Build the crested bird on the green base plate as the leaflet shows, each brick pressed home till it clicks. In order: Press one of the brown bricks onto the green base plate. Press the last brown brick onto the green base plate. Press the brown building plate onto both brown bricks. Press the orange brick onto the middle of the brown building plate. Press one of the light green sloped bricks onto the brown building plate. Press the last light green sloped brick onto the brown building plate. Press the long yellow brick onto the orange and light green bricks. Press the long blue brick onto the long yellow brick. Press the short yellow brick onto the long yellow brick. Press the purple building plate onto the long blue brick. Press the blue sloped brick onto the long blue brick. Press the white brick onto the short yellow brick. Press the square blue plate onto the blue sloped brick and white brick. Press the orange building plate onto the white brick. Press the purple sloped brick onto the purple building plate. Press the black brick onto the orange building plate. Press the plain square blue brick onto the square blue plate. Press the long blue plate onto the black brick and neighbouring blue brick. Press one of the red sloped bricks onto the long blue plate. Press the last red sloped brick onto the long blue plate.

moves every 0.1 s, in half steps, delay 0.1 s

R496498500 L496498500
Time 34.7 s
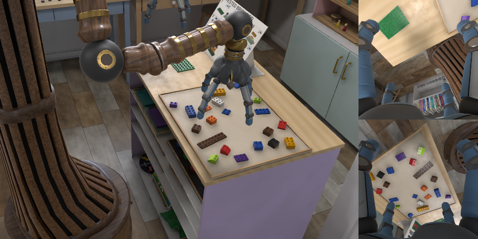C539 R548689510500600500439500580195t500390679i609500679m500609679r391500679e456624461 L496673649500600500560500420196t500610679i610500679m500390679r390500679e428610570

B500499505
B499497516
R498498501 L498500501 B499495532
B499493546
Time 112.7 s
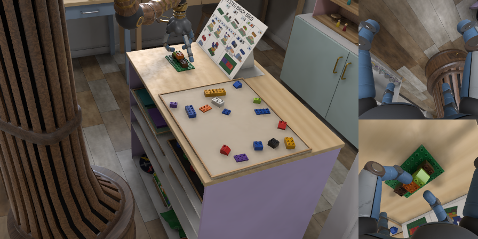C539 R511735687502600498589499546040t500470662i643500660m499530663r359500661e459653598 L330787698500600500586500551196t500610679i610500679m500390679r390500679e378663622

R551456448i502500498r497500498
R571470430
R583484418e521512475
R588496414e522512477
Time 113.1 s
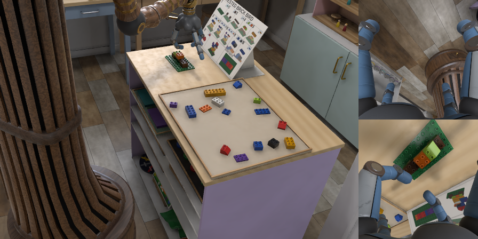C539 R523727675502600498589499546041t500469662i646500658m499530663r355500658e461657591 L330787698500600500586500551196t500610679i610500679m500390679r390500679e378663622

R587504412498496501500
R585508413500474500500
R584510415499448498500
R577510423499434498500
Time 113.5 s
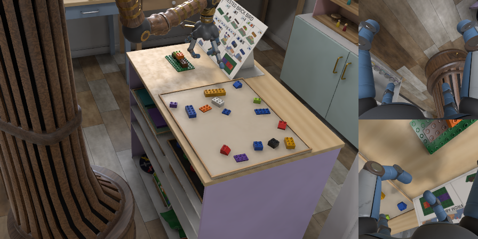C539 R543728656502600499581499558041t500469663i646500658m499530663r355500659e467661584 L330787697500600500586500551196t500610679i610500679m500390679r390500679e378663621

R569508429500426500500
R563506436500422500500
R560504439500422500500
R557506441500422500500
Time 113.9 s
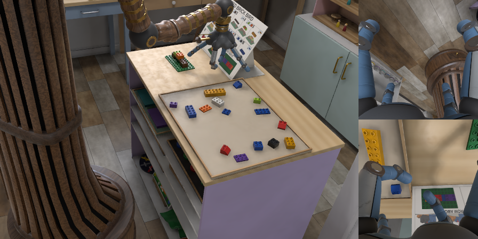C539 R558730641502600500536499593041t500469663i646500658m499530663r355500659e474662577 L330787697500600500586500551196t500610679i610500679m500390679r390500679e378663622

R555506442500422500500
R554506445500422500500
R555504446500420500500
R554504445499420498500
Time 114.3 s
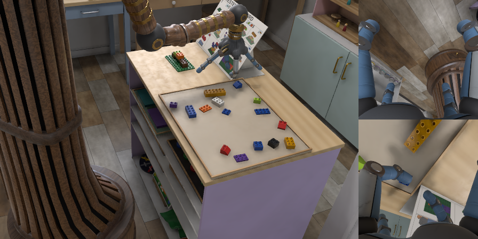C539 R571732629500600501476499597041t500469663i646500658m499530663r355500659e481662573 L330787697500600500586500551196t500610679i610500679m500390679r390500679e378663622

R555504442499422498500
R558506440499422498500e538488496
R562506439499422498500
R560508439497428499500
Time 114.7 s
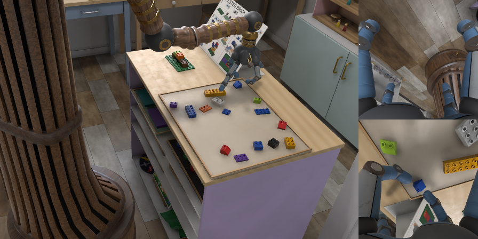C539 R584733616500600501424499565041t500469663i646500658m499530663r355500659e489661570 L330787697500600500586500551196t500610679i610500679m500390679r390500679e378663622

R557510441497438499500
R549510449499452498500
R539512456499466498500
R530512469499480498500
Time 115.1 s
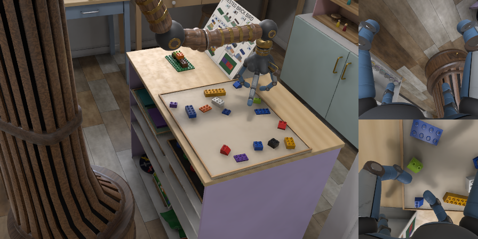C539 R596736604499600500404499527041t500469663i646500658m499530663r355500659e498658568 L330787697500600500586500551196t500610679i610500679m500390679r390500679e378663622

R519512478499490498500
R508508490
R501504497
R497502499
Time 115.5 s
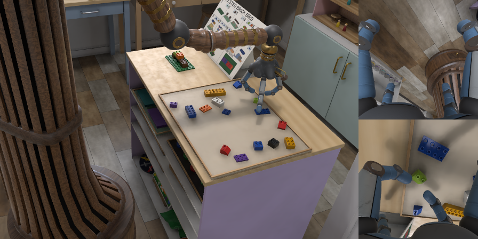C539 R600739600500600500402500520041t500469663i646500658m499530663r355500659e502656566 L330787697500600500586500551196t500610679i610500679m500390679r390500679e378663622

hold
hold
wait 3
R495496502
hold
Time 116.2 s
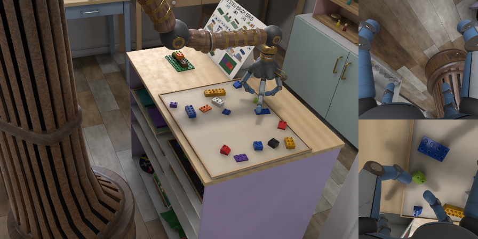C539 R600739600500600500402500520041t500469663i646500658m499530663r355500659e502656566 L330787697500600500586500551196t500610679i610500679m500390679r390500679e378663622

hold
hold
R497510497500498500500
R496524495
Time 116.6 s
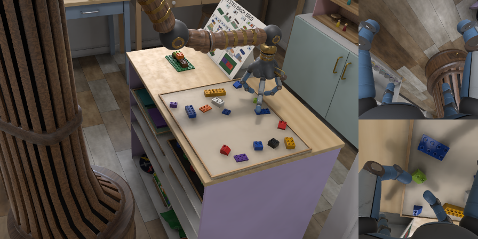C539 R600739601500600500402500520041t500469663i646500658m499530663r355500659e502656566 L330787697500600500586500551196t500610679i610500679m500390679r390500679e378663622

R497530497
R499528498t500502500m501499500
R499522498502500499500t500502499i499500501m501496498r500500499
R497512497t500502500i501500500m500499500r499500499
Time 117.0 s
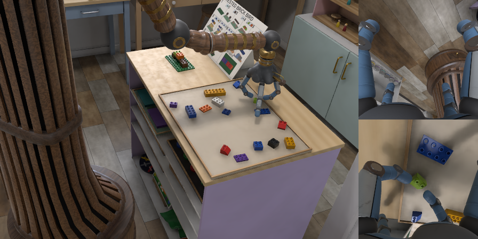C539 R600746600500600499402500519041t500469662i646500658m500530663r355500659e503656566 L330787697500600500586500551196t500610679i610500679m500390679r390500679e378663622

Rt500502499i499500501m500496498r499500499
R497498499t500500501i500500499m500501501r495500496
hold
Ri504500497r497500497
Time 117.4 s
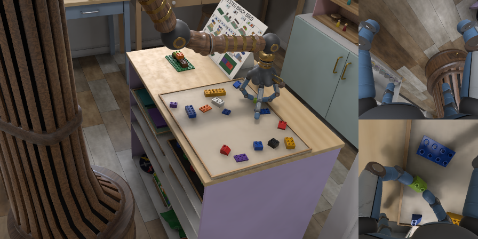C539 R600748600500600500402500519036t500472662i644500660m500527662r357500660e503656566 L330787697500600500586500551196t500610679i610500679m500390679r390500679e378663622

Rt500502500i504500496m500498500
Rt500508500m500492500
Rt500507500m500494500
Rt500504497i498500502m500494496r503500503
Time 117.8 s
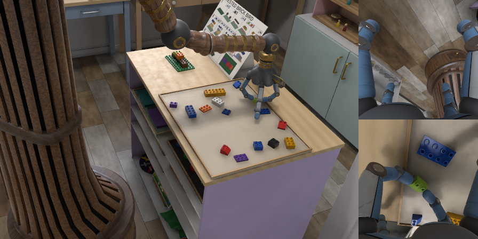C539 R600748600500600500402500519032t500474663i645500658m500526663r354500657e503656566 L330787697500600500586500551196t500610679i610500679m500390679r390500679e378663622

Rt500508493i495500505m500486489r507500506
Rt500514488i492500506m500478482r507500506
Rt500514490i492500506m500479485r508500506
R497492499i492500506m500479485r508500506
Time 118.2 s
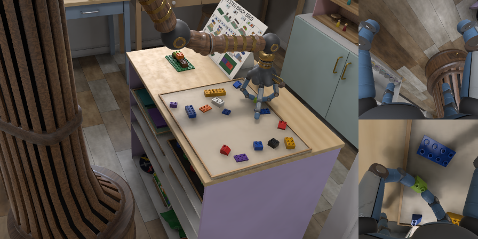C539 R600748600500600500402500519026t500477661i641500662m500523661r359500662e503656566 L330787697500600500586500551196t500610679i610500679m500390679r390500679e378663622

R496484500i492500505r508500506
R490478502i492500505m500478485r508500505
R484474503i492500505r508500505
R465470510500506500500i492500505r508500505
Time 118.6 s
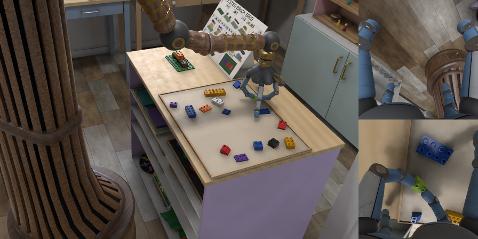C539 R599745600500600500402500519025t500477661i631500669m500523661r368500669e502656566 L330787697500600500586500551196t500610679i610500679m500390679r390500679e378663622

R447470518500516500500i492500505r508500505
R426476525500530500500t500514490i491500504r508500504
R409480533501546502500i492500504r505500502
R404484544501558502500i494500503r503500501
